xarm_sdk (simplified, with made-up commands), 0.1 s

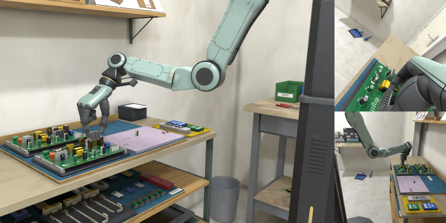R 594 189 111, 1 2 -100, 25 97 2, 21, tips 19 29 149, 20 83 150, 8 54 76, -13 52 67. Base. Camera -158 1022 418, 47 -86 -21, -87 -49 1
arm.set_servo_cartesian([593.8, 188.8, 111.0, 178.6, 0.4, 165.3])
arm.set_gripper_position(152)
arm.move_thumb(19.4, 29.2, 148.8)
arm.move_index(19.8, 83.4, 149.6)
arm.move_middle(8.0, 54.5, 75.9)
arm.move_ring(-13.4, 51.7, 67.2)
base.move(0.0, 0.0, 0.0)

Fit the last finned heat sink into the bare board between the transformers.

arm.set_servo_cartesian([593.9, 191.8, 111.2, 178.3, 0.2, 167.3])
arm.set_gripper_position(40)
arm.move_thumb(19.7, 38.7, 146.2)
arm.move_index(20.7, 75.0, 147.8)
arm.move_middle(8.0, 54.1, 76.1)
arm.move_ring(-13.4, 51.8, 67.1)
